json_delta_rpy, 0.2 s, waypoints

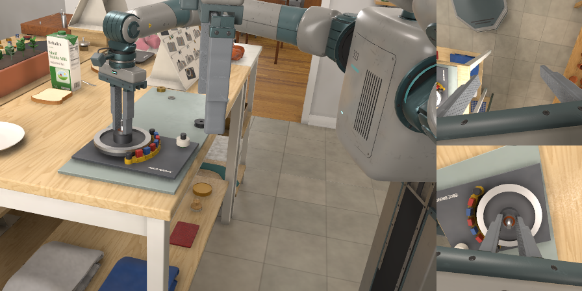R 636 -263 78, 2 4 -100, 73 -68 -1, 29. L 459 242 353, 0 0 -100, 0 100 0, 128. Base. Camera 514 784 565, -12 -88 -45, -99 9 7

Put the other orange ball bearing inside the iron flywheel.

{"right": {"position": {"x": 0.2, "y": 0.0, "z": -3.1}, "rotation": {"roll": -1.6, "pitch": 0.8, "yaw": 0.0}, "grip": 0.00}, "left": {"position": {"x": 0.0, "y": 0.2, "z": 0.0}}}
